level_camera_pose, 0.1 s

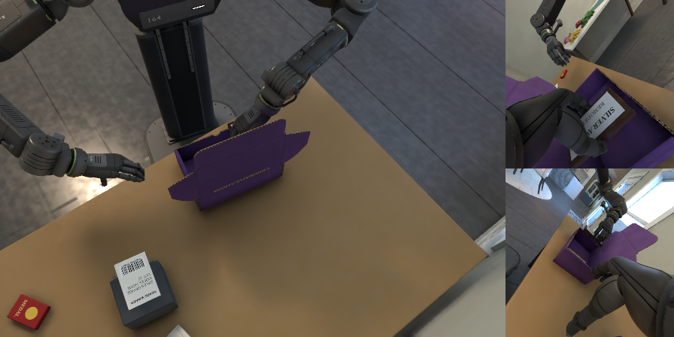R -312 896 451, 19 98 -6, 95 -17 26, 81, tips 13 -9 104, 18 87 105, 3 87 105, -11 88 102, -23 87 86. L -5 914 578, 4 100 -8, 90 0 44, 53, tips 13 -7 105, 18 -72 106, 4 -72 105, -10 -72 102, -23 -68 92. Base. Camera 1038, 1 88 47, 100 -1 0
R422724363519598494595483526081t500500500i500500500m500500500r500500500l500500500 L499728395504600492590500544053t500500500i500500500m500500500r500500500l500500500 B500500500

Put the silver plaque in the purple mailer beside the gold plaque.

Rt500501501 L498730394504600492590500544038t500479497i500510500m500508499r501503500
